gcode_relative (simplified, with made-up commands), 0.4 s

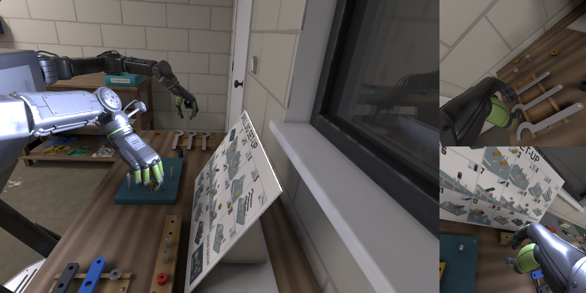R 497 -189 114, 0 0 -100, 87 -50 -1, 22, tips 15 28 125, 24 65 125, 7 65 125, -10 41 66, -22 39 60. L 560 343 124, 0 0 -100, -100 -1 0, 26, tips 15 -26 124, 24 -67 126, 6 -68 126, -10 -40 66, -21 -39 60. Base. Camera 638 -717 478, 7 90 -43, 100 -5 6

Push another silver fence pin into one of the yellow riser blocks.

T1 G91 G1 X47.4 Y-79.5 Z-5.7 A0.0 B0.0 C0.0 S21.8
T1 M100 (thumb) -0.4 1.2 -0.4
T2 G91 G1 X0.0 Y0.0 Z0.0 A0.0 B0.0 C0.0 S26.2
